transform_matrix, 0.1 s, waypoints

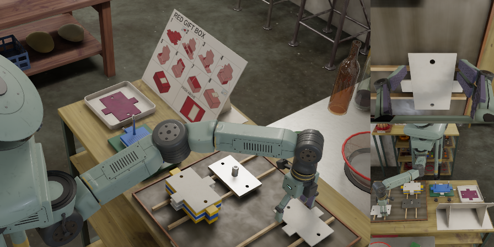R 873 -85 32, 0 0 -100, 95 32 0, 101. Base. Camera 275 -860 1126, 24 72 -65, 95 -30 3
matrix: -0.317 0.948 -0.004 0.873 0.948 0.317 -0.001 -0.085 0.000 -0.004 -1.000 0.032; gripper: 0.101
base: 0.000 0.000 0.000

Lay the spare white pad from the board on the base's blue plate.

matrix: -0.315 0.949 -0.004 0.873 0.949 0.315 0.004 -0.085 0.005 -0.002 -1.000 0.033; gripper: 0.084
